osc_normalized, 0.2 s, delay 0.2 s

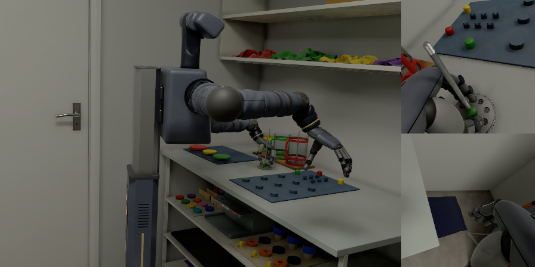R 399 -440 241, 0 0 -100, 87 -50 0, 96, tips 15 -12 123, 21 106 124, 4 106 125, -13 107 122, -28 104 102. L 558 422 29, -18 -29 -94, -85 53 0, 21, tips 19 -28 124, 24 -63 125, 6 -64 124, -10 -42 58, -22 -41 53. Base. Camera -263 -1557 565, 23 96 -19, 97 -22 5

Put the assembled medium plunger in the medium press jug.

[0.000, 0.000, 0.000, 0.000, 0.000, 0.000, -1.00, 0.000, 0.000, 0.000, 0.000, 0.000, 0.000, 0.000, 0.000, 0.000, 0.000, 0.000, 0.000, 0.000, 0.000, 0.000, 0.003, 0.007, 0.172, -0.195, 0.100, 0.149, 0.46, 0.000, 0.000, 0.000, 0.000, 0.000, 0.000, 0.000, 0.000, 0.000, 0.000, -0.001, 0.007, -0.005, -0.001, 0.006, 0.000, 0.000, 0.000]
